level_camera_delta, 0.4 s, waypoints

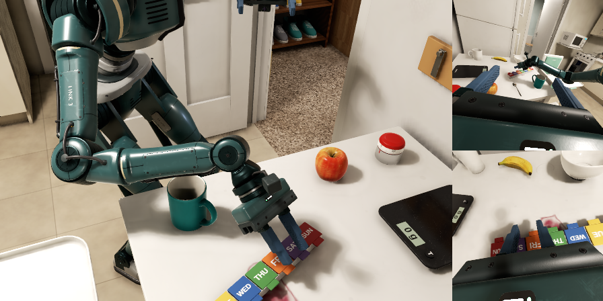R 127 626 474, 54 65 -54, -71 0 -71, 36. L 100 382 985, -3 7 -100, -100 -1 3, 110. Camera 696, 1 64 77, 100 -1 0

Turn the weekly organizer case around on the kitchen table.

R499537492500501500500 L500500500
